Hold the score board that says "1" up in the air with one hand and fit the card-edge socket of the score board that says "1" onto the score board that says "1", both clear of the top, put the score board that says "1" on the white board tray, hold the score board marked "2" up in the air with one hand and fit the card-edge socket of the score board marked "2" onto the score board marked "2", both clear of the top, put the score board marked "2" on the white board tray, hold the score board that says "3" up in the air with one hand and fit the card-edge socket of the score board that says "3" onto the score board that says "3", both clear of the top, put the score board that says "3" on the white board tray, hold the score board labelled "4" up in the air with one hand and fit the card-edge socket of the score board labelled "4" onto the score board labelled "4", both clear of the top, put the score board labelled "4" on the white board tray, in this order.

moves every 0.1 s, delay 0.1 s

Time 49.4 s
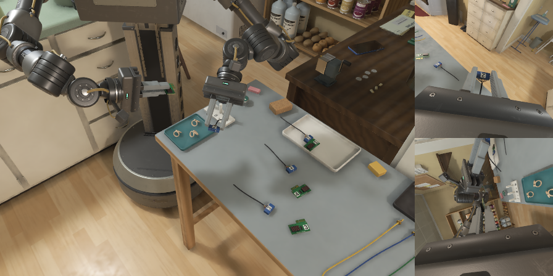C547 R468641427588525540477597490006e364622448 L497653404466543416407494535029e559657500

L485492529497521501500
L485493529497521502500
L485493528497521502500
L485492527497521502500
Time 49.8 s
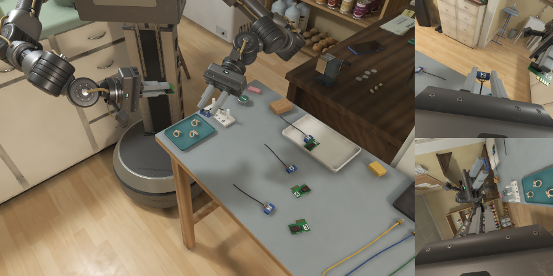C547 R468641427588525540477597490006e364622448 L492650415445539426418494558029e564654506

L484492527497521501500
L483493527498521501500
L482492525497521501500
L482493522497520501500
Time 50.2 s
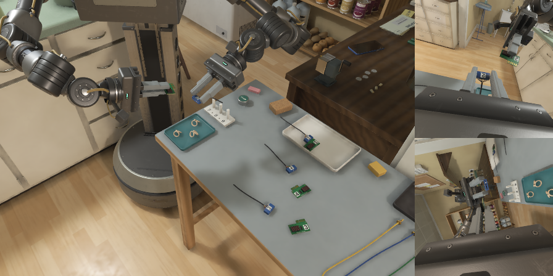C547 R468641427588525540477597490006e364622448 L485646427424535446441497581029e568649510

L482493516498518501500
L483494509499514501500
L485495502499509501500
L489497499
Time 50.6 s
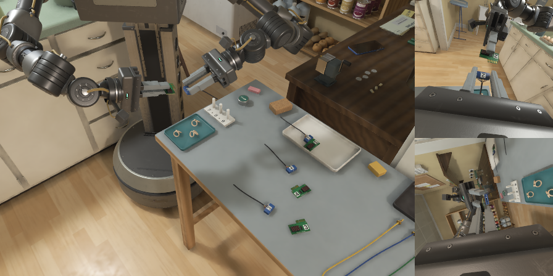C547 R468641427588525540477597490006e364622448 L479644431415534460457498590029e569648507

L494498498
L498499499500500500500
L500500500
hold
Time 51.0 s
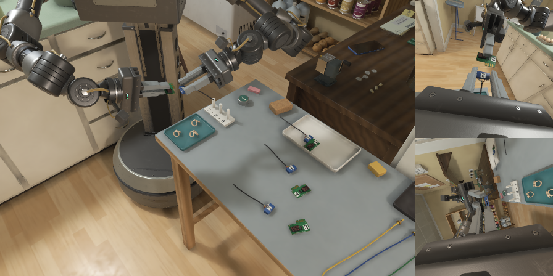C547 R468641427588525540477597490006e364622448 L477644431414533462459499591029e568648503

L500500500
L497497502499500501500
L494495504
L492494505499501501500
L492495505499501501500
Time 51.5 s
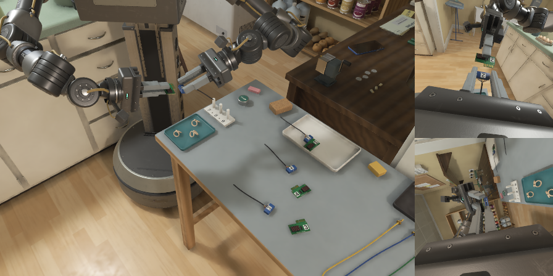C547 R468641427588525540477597490006e364622448 L476643432413532462459499591029e567649503

L493497502
L494498499
L494498498
L494498498
